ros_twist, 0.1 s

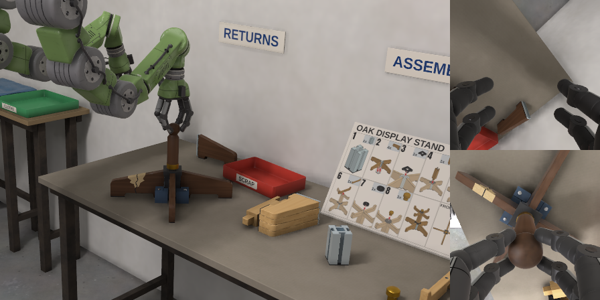R 529 22 233, 0 0 -100, 100 1 0, 19, tips 18 -17 147, 18 18 147, -18 20 147, -18 -20 147. L 551 368 263, 32 12 -94, 46 85 26, 69, tips 18 43 147, 18 -42 147, -18 -43 147, -18 43 147. Base. Camera -401 -1489 758, 57 76 -32, 81 -59 5

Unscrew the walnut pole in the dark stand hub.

right_twist: {linear: {x: 0.000, y: 0.000, z: 0.000}, angular: {x: 0.00, y: 0.02, z: 0.59}}
right_gripper: {position: 0.000}
right_thumb: {thumb_x: 0.000, thumb_y: 0.026, thumb_z: -0.010}
right_index: {index_x: 0.000, index_y: -0.035, index_z: -0.020}
right_middle: {middle_x: 0.000, middle_y: -0.036, middle_z: -0.020}
right_ring: {ring_x: 0.000, ring_y: 0.034, ring_z: -0.016}
left_twist: {linear: {x: 0.000, y: 0.000, z: 0.000}, angular: {x: 0.00, y: 0.00, z: 0.00}}
left_gripper: {position: 0.070}
left_thumb: {thumb_x: 0.000, thumb_y: 0.000, thumb_z: 0.000}
left_index: {index_x: 0.000, index_y: 0.000, index_z: 0.000}
left_middle: {middle_x: 0.000, middle_y: 0.000, middle_z: 0.000}
left_ring: {ring_x: 0.000, ring_y: 0.000, ring_z: 0.000}
cmd_vel: {linear: {x: 0.000, y: 0.000}, angular: {z: 0.00}}
